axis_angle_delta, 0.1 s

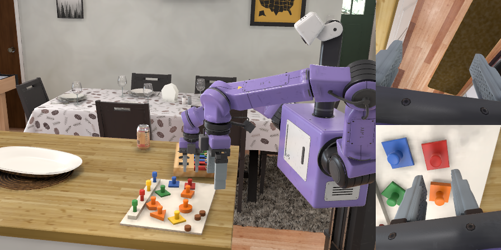R 427 -321 98, 1 -1 -100, -99 15 -1, 36. L 441 225 304, 0 0 -100, 0 100 0, 94. Base. Camera 659 1235 757, -13 -95 -29, -99 13 2

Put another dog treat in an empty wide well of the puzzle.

right position: -0.5 7.8 -0.1; rotation: 1.00 -0.03 0.04 0.4
left position: 0.0 0.0 0.0
base: 0.0 0.0 0.0
